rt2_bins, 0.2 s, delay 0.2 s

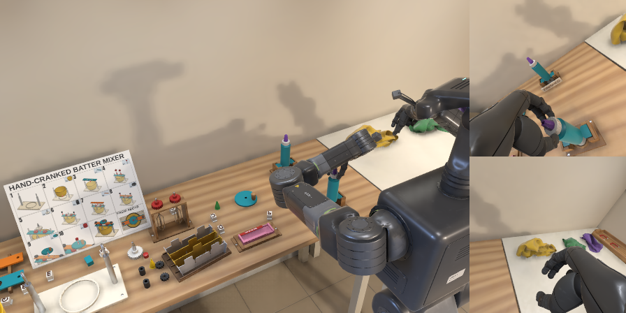R 469 -354 288, 28 17 -95, 69 -72 7, 30, tips 15 24 124, 23 69 125, 6 69 126, -10 40 66, -21 39 60. L 479 -101 169, 0 0 -100, -99 -15 0, 24, tips 15 -26 124, 24 -66 126, 5 -63 125, -10 -43 56, -22 -41 51. Base. Camera -386 677 1059, 74 -33 -58, -43 -90 -4

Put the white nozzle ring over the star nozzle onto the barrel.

0 128 128 128 128 128 128 174 128 128 128 128 128 128 128 128 128 128 128 128 128 128 128 128 128 128 128 128 114 230 128 128 128 128 128 128 128 128 128 128 128 128 128 128 128 128 128 128
